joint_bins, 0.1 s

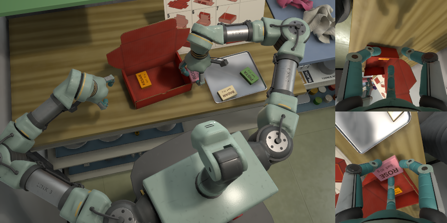R joints 96 50 -93 120 -123 112 104, 425 -237 102, 0 -5 -100, -33 94 -4, 46, tips 0 -32 146, 25 14 146, -28 16 147. L joints 84 41 -74 119 -131 98 93, 498 105 141, 30 -30 -91, 70 71 0, 53, tips 0 35 147, 30 -17 146, -30 -17 146. Torso joints 337. Base. Camera -37 176 1116, 34 -22 -91, -47 -88 4

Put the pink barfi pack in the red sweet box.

131 115 124 111 132 124 123 56 128 128 128 128 128 128 128 128 128 129 128 128 128 128 129 128 96 128 128 128 128 128 128 128 128 128 127 128 128 128
